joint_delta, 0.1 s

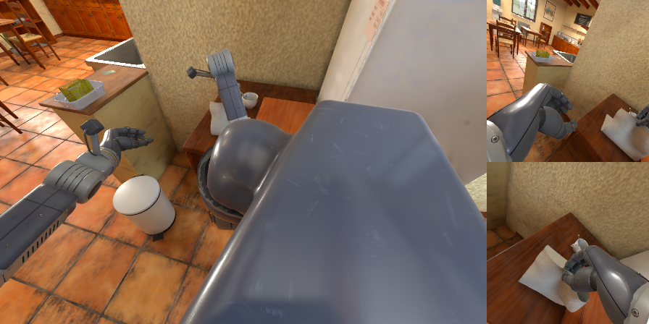R joints 78 52 -20 87 4 -101 21, 294 -690 157, 0 0 -100, 18 -98 0, 0, tips 16 47 123, 21 61 124, 5 55 127, -13 52 121, -27 54 109. L joints -23 92 -107 55 66 -10 104, 456 -398 203, -29 -81 -50, -92 38 -7, 22, tips 15 -28 125, 21 -66 125, 4 -65 125, -12 -66 122, -27 -68 109. Torso joints 651. Camera 54 -78 578, 17 -62 -76, -96 -27 0

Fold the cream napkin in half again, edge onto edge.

R500502502494504503497500t502524487i499488495m500488494r500500500l500500500 L500500500500500500500499t500499500i500501499m500501500r500500500l500500500
